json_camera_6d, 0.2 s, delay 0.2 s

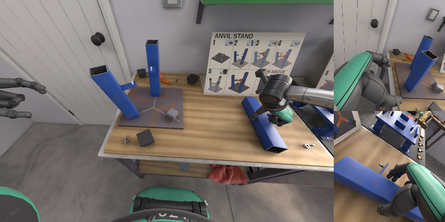R 411 33 479, 2 53 85, 100 3 -5, 66, tips 15 7 125, 24 88 125, 6 88 125, -10 40 65, -21 39 59. L -364 -28 300, 80 19 57, 19 83 -53, 72, tips 15 -4 124, 23 -90 125, 7 -90 126, -10 -40 66, -22 -39 59. Base. Head 4 42. Camera 453, -1 -63 -78
{"right": {"position": [0.411, 0.033, 0.479], "rotation": [0.054, -0.848, 0.527, 0.998, 0.033, -0.050], "gripper": 0.066, "thumb": [0.015, 0.007, 0.125], "index": [0.024, 0.088, 0.125], "middle": [0.006, 0.088, 0.125], "ring": [-0.010, 0.040, 0.065], "little": [-0.021, 0.039, 0.059]}, "left": {"position": [-0.364, -0.028, 0.300], "rotation": [0.576, -0.531, -0.622, 0.185, 0.826, -0.533], "gripper": 0.072, "thumb": [0.015, -0.004, 0.124], "index": [0.023, -0.090, 0.125], "middle": [0.007, -0.090, 0.126], "ring": [-0.010, -0.040, 0.066], "little": [-0.022, -0.039, 0.059]}, "base": [0.000, 0.000, 0.000], "head": [0.067, 0.726]}

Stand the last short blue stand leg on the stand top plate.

{"right": {"position": [0.412, 0.043, 0.497], "rotation": [0.054, -0.849, 0.525, 0.998, 0.033, -0.050], "gripper": 0.063, "thumb": [0.015, 0.010, 0.125], "index": [0.024, 0.085, 0.125], "middle": [0.006, 0.086, 0.125], "ring": [-0.010, 0.040, 0.065], "little": [-0.021, 0.039, 0.058]}, "left": {"position": [-0.364, -0.028, 0.300], "rotation": [0.576, -0.530, -0.622, 0.185, 0.826, -0.533], "gripper": 0.072, "thumb": [0.015, -0.004, 0.124], "index": [0.024, -0.090, 0.125], "middle": [0.007, -0.090, 0.126], "ring": [-0.010, -0.040, 0.066], "little": [-0.021, -0.039, 0.060]}, "base": [0.000, 0.000, 0.000], "head": [0.067, 0.726]}
